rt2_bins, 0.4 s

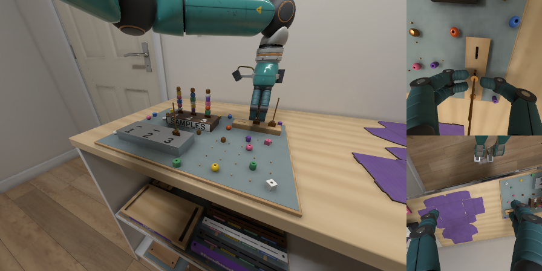R 371 -172 388, 0 0 -100, 0 100 0, 126, tips 0 -75 146, 12 74 147, -12 74 147. L 575 128 41, -6 -3 -100, 98 19 -6, 17, tips 0 18 129, 12 -17 130, -12 -17 131. Base. Head 34 29. Camera 178 51 191, 73 49 -48, 56 -83 0

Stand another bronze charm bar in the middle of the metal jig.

0 128 128 128 128 128 128 0 128 128 128 128 128 128 128 128 128 128 128 115 128 128 128 220 128 128 128 128 128 128 128 128 128 128 128 128 128 128
